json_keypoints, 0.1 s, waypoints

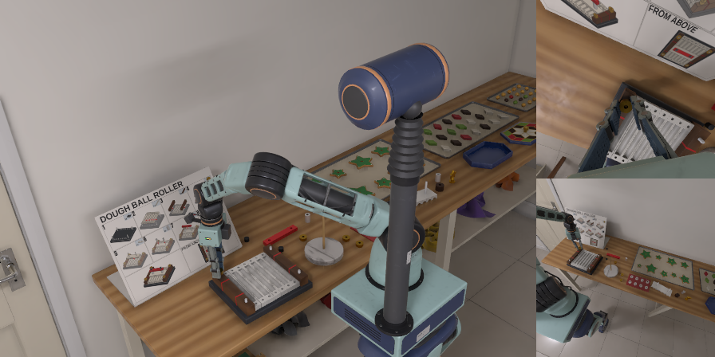R 507 244 83, 1 1 -100, 62 -79 0, 24. Base. Camera -659 922 1210, 68 -52 -52, -64 -77 -6
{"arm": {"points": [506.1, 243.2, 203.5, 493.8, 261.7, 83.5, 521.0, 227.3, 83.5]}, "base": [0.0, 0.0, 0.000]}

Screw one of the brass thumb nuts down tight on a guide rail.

{"arm": {"points": [503.1, 245.3, 203.7, 503.6, 263.1, 83.9, 504.9, 229.8, 83.6]}, "base": [0.1, -0.6, 0.000]}
